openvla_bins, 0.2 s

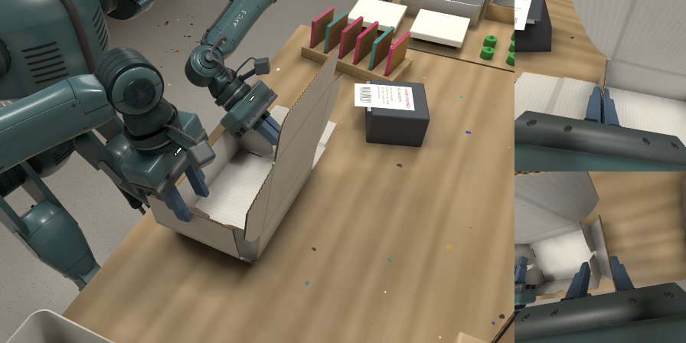R -92 41 678, 23 67 70, -46 71 -53, 36. L 55 -49 901, 72 68 13, -48 63 -62, 2. Base. Camera 660, 0 -70 -71

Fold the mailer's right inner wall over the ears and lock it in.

129 126 130 128 128 128 83 128 128 128 128 128 128 0 128 128 128
